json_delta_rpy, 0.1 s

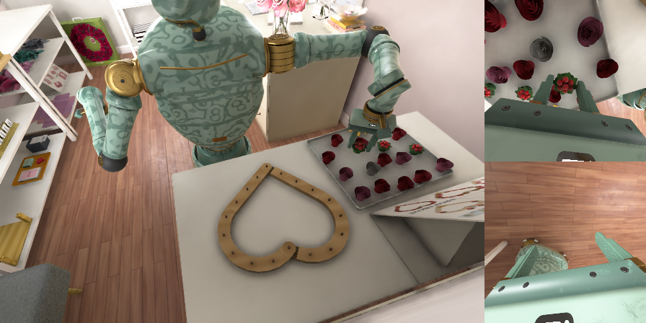R -88 -485 698, -17 -6 -98, -93 -32 19, 110. L 412 430 853, -1 0 -100, -53 -85 1, 44. Base. Camera 833 1 1398, -63 8 -77, 20 98 -6

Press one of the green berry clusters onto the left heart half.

{"left": {"position": {"x": 12.1, "y": -13.0, "z": 10.3}, "grip": 0.31}}
